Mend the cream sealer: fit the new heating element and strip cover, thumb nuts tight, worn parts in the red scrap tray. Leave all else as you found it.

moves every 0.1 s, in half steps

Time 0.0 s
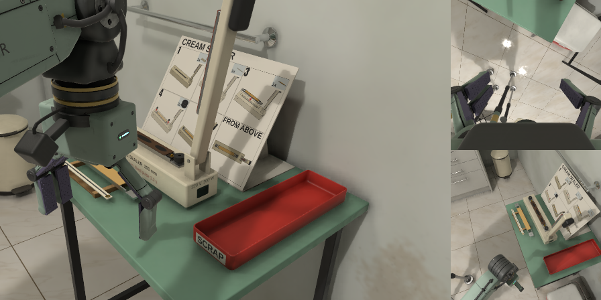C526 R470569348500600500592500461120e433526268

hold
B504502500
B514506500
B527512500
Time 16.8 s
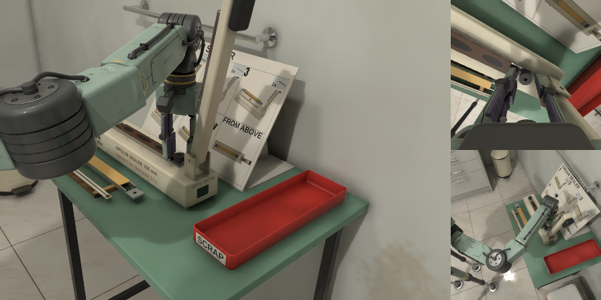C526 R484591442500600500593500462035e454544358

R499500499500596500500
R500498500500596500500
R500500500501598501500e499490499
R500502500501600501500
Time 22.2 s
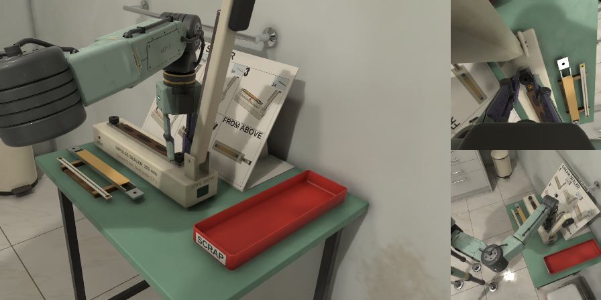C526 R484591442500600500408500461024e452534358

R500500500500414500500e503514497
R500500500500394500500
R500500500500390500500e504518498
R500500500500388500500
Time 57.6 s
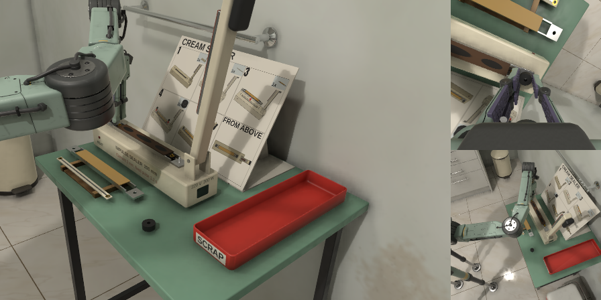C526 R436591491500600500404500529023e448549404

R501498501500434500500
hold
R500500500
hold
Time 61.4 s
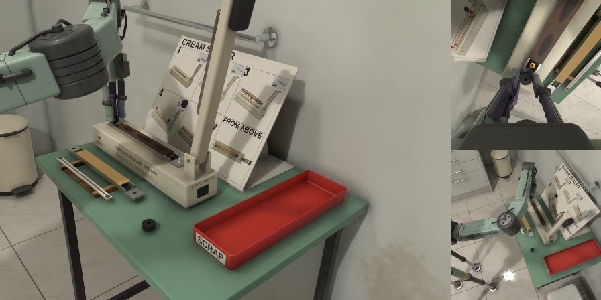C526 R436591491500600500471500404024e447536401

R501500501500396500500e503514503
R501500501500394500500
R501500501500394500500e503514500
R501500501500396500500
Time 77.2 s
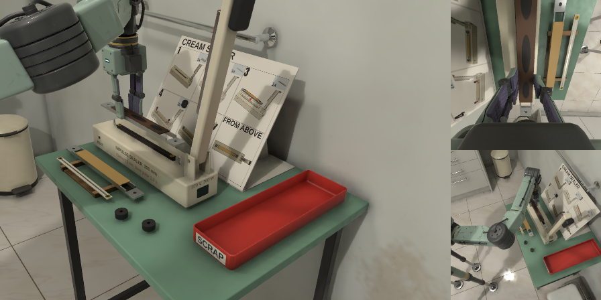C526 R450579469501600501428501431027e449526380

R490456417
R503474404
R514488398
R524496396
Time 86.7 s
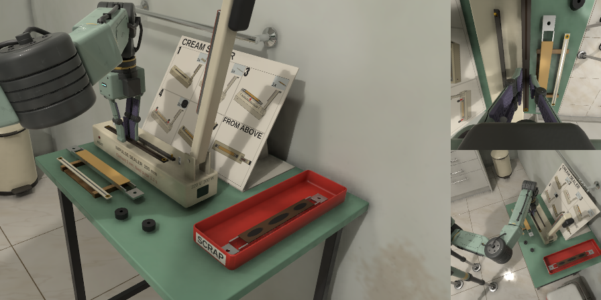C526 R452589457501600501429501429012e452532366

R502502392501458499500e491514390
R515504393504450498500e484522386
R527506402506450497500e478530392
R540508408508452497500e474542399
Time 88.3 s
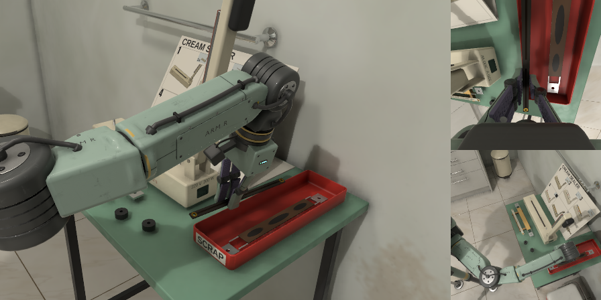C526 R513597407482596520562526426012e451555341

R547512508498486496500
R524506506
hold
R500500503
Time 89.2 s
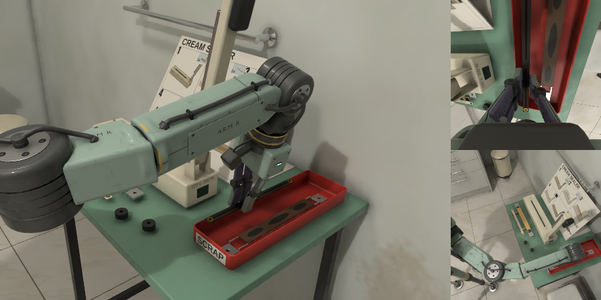C526 R517600408483597519565525428012e453555348

R501540501
R500540500
R500534500
R500524500500500500510
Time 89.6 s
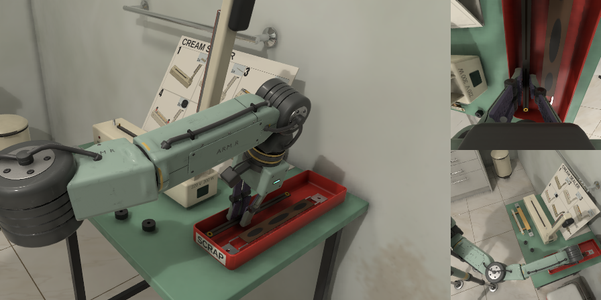C526 R517608408483597518565525428012e453560348

R500512500500500500506
hold
hold
hold
hold
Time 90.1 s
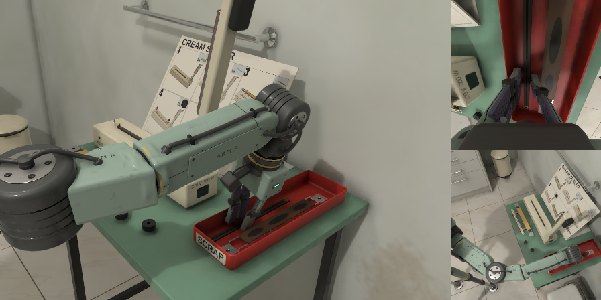C526 R517610408483597518565525428018e453561348

R500480500
R499462499
R499454499
R491456497500500500509e497470492
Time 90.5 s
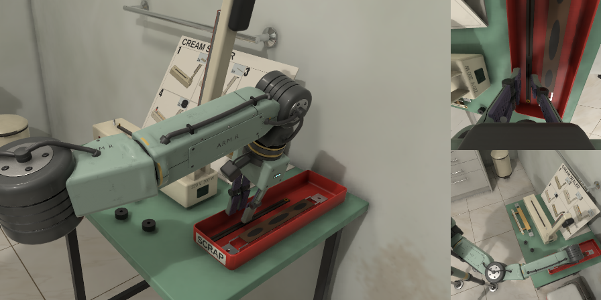C526 R517603408483597518565525428018e453558348

R471466492
R447480486
R422488487
R404492492499500499500e471510423
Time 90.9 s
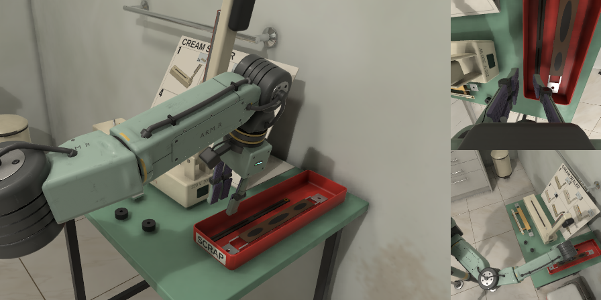C526 R506598406484597518565524428027e450556337

R392496501496500499500e468504432
R393498512494494497500e476498453
R396502523493468493500e488498478
R398500530490440490500e500492500
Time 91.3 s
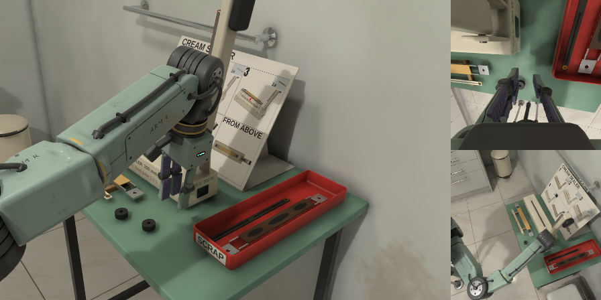C526 R483597408488598513573518434027e444556326

R405504537491424489500e506470514
R408506545493416488500e509460522
R410506552495416487500e515478533
R410506561498414487500e520494540
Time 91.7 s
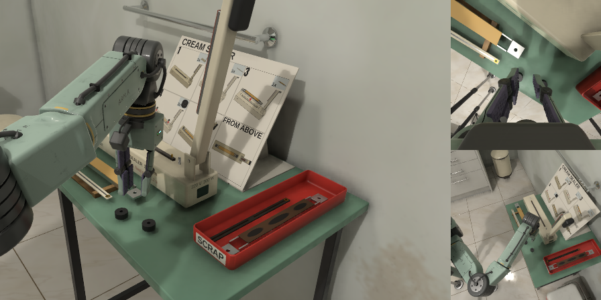C526 R463598418494600501599506487027e446551330

R414506565501414490500e523502552
R417508565503414494500e523506557
R420510565501416499500e523508566
R426512562500424500500e522508567
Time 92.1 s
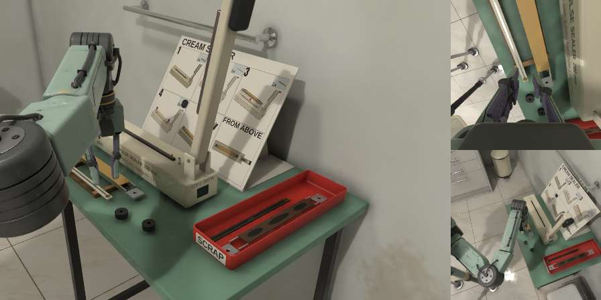C526 R446600430500600500590500543027e451551343

R441514549501448501500
R461514527501476501500
R481510512501490501500
hold
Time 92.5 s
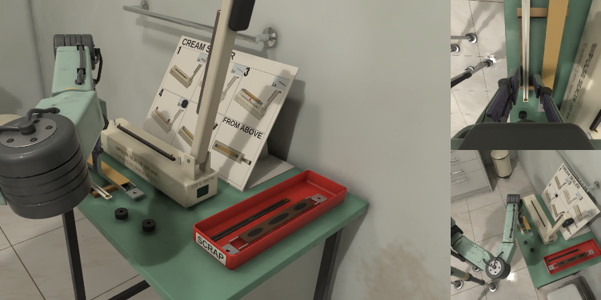C526 R435603439500600500571500571027e454553352

hold
hold
hold
hold
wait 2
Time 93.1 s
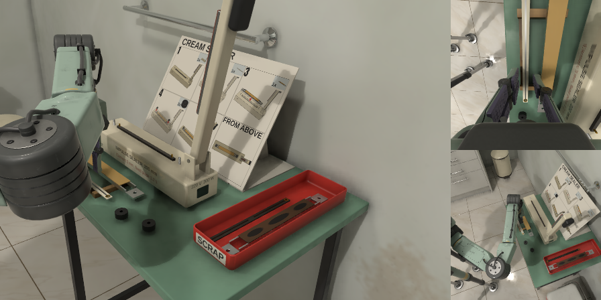C526 R435603439500600500570500571027e454553351

R501510499
R503518497
R501522499
R500522500
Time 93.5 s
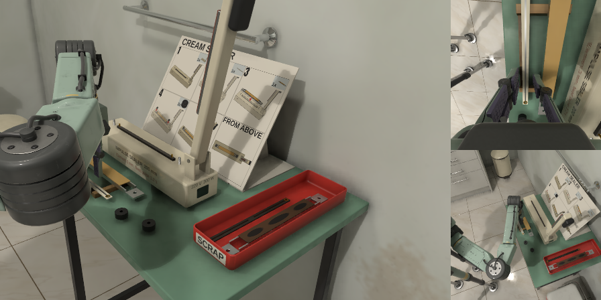C526 R435606439500600500571500571027e454555351

R500520500
R500514500499500499473
R500508500
R500504500500500500500
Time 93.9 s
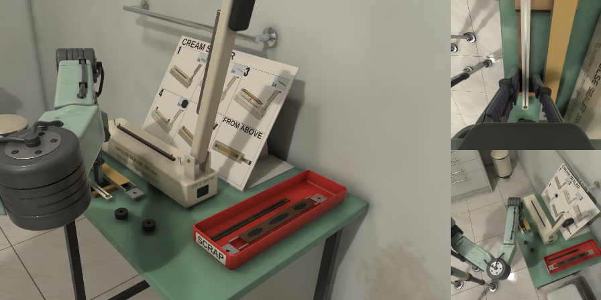C526 R435609439500600500571500571025e454556351

R500502500
R500498500
R500488500
R500478500
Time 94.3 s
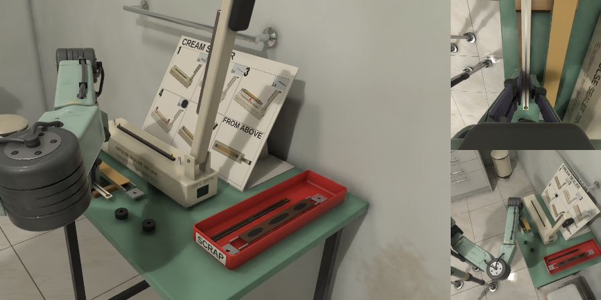C526 R435608439500600500571500571012e454556351

R500478500
R500482500
R500490500
hold
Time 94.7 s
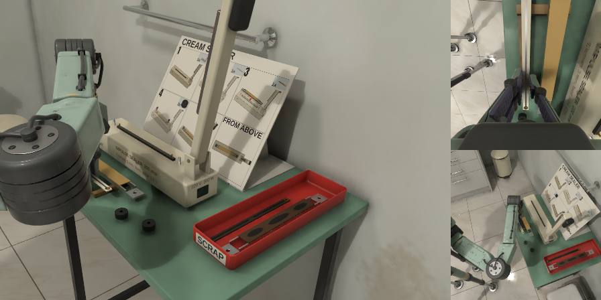C526 R435604439500600500571500571012e454555351

hold
R516488509e500486508
R533476520
R551464531500502500500
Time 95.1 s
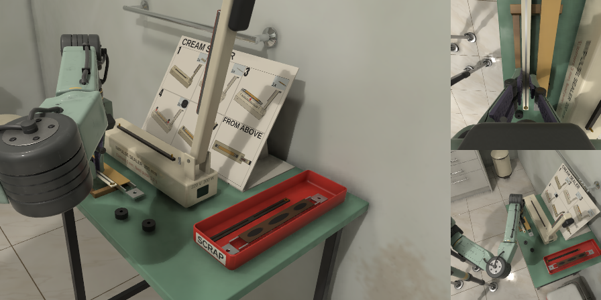C526 R439602441500600500571500571012e454553353

R565456542
R572456546
R574460550e503476547
R574468553501502499500e502478551
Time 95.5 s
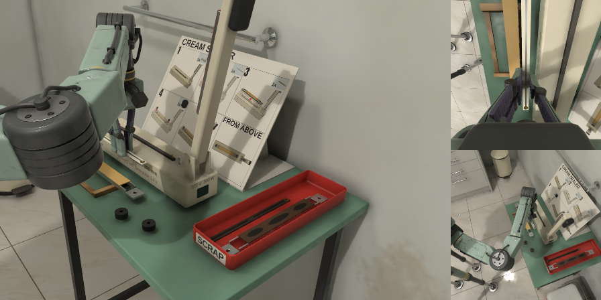C526 R452594449499600500571501570012e455548362

R568482550e500484552
R554496539
R535504527
R517506514
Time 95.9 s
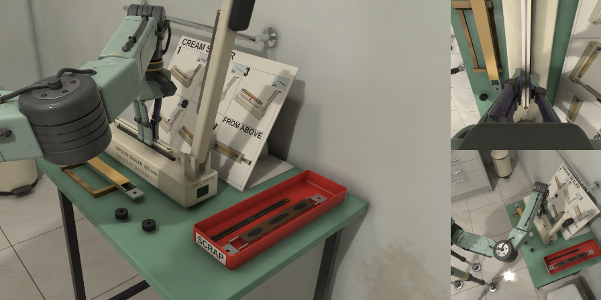C526 R466590459499600500572501570012e455546372

hold
hold
hold
R499506499
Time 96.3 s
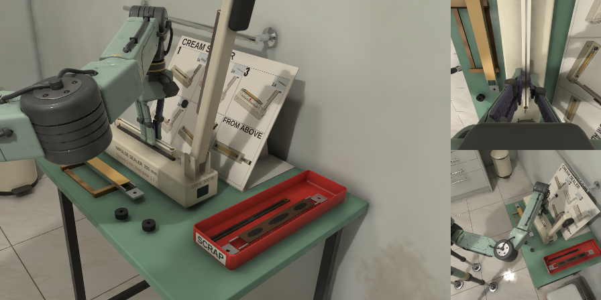C526 R466591460500600500572500570012e455547372

R500510497
R501514499
R500514500
R500512500
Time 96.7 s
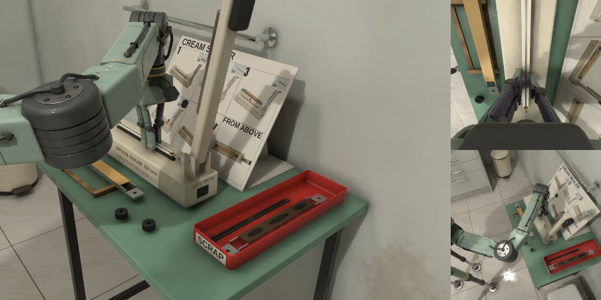C526 R466594460500600500572500570012e455548372

R500510500
R500506500
hold
R500502500
hold
R500502500500500500515
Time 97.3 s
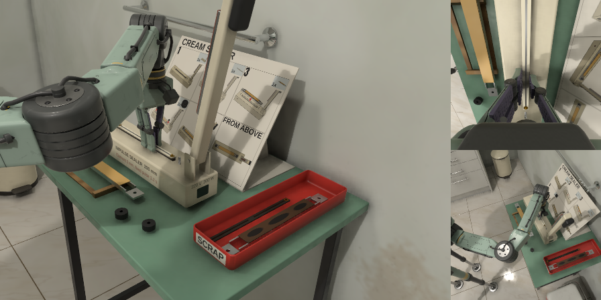C526 R466595460500600500572500570012e455549371

hold
hold
hold
hold
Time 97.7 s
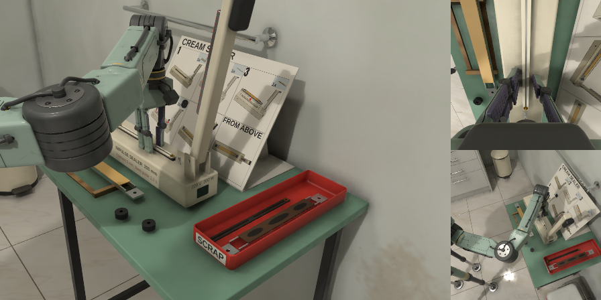C526 R466595460500600500572500570027e455549371

hold
R500498500
R499484501
R499468501
R497464503e497478506
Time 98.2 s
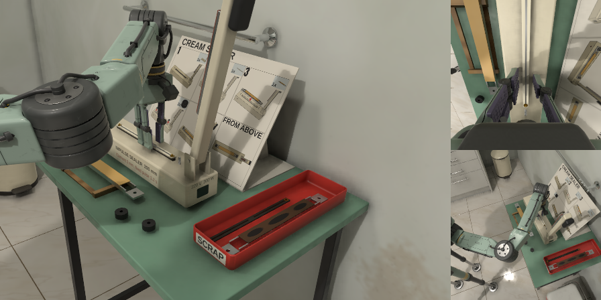C526 R466592460500600500572500570027e455548372

R496472504e497480509
R496484504e497486506
hold
hold
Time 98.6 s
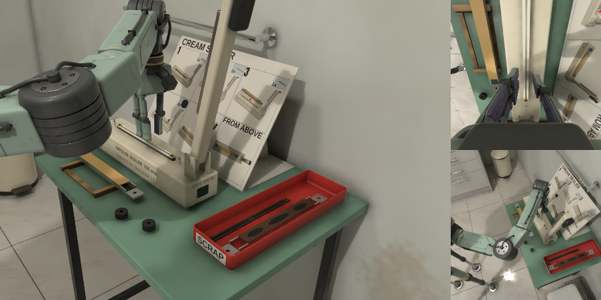C526 R466588461500600500572500570027e455545373

hold
R483502484500500500516
R462506464
R446516444
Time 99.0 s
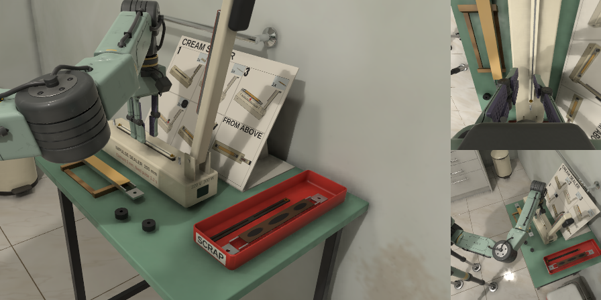C526 R462588457500600500572500570032e455545369

R434526433e498514429
R437538435499498501500e496520431
R450546448499498501500e496522449
R472546471
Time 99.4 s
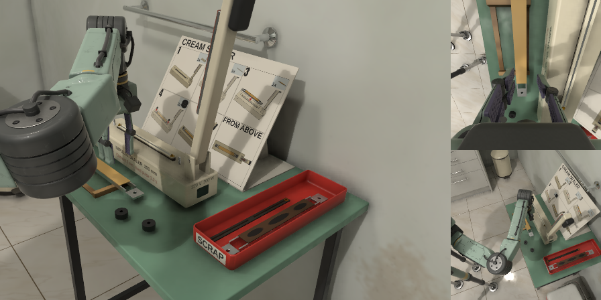C526 R450594445501600500571499570043e454549355

R496536493
R504522501
hold
hold
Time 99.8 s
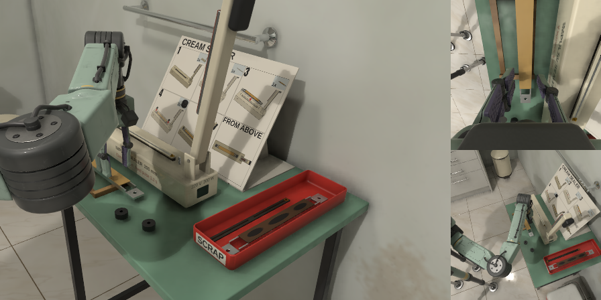C526 R448601443500600500571500570043e454552354

hold
R500508500
R500518497500498500500
R500524497
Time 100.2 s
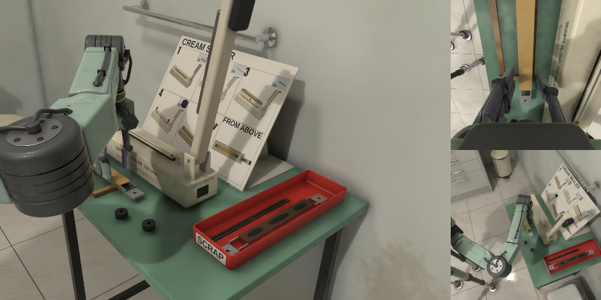C526 R448604443500600500571500571043e454554353

R500522500
R500518500
R500514500500500500460
R500508500500500500460
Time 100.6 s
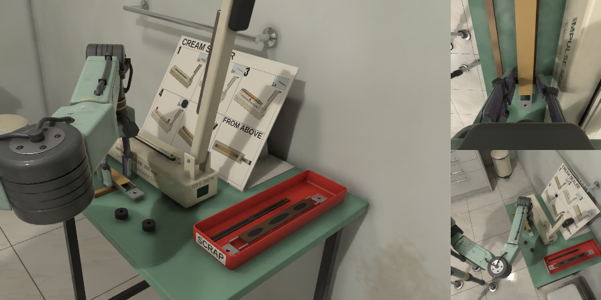C526 R448607443500600500571500571039e454556353

R500504500500500500460
R500502500500500500464
R500500500
R500490500
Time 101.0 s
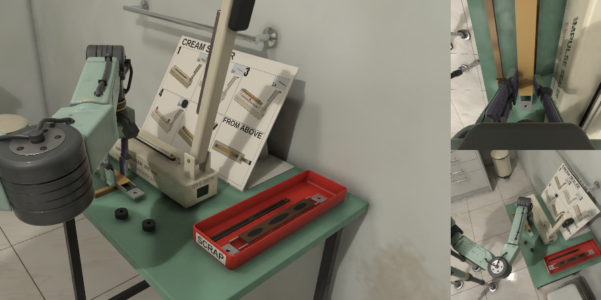C526 R448607443500600500571500571028e454556353

R500478500
R500476500
R500480500e499482499
R500490500e499486499
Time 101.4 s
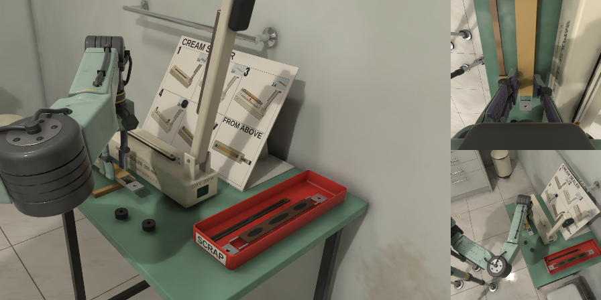C526 R448603443500600500571500571027e454553353

Re500498497
R500498500
hold
R501496501
